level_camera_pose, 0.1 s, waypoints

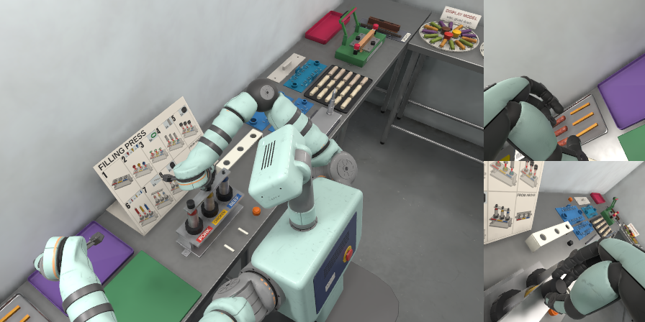R -109 951 754, 1 100 4, 35 -4 93, 16, tips 13 25 104, 21 54 105, 5 54 105. L -416 846 405, 0 100 0, 94 0 -35, 21, tips 14 -16 90, 14 -62 92, 5 -37 63. Base. Camera 1181, 0 75 67, 100 0 0
R473738438501600504535496593016t500500500i500500500m500500500 L396712351500600500594500465021t500500500i500500500m500500500 B500500500

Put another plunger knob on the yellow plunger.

R473738438501600504539496592003t500501500i499500500 L396712351500600501594501466021t500500501
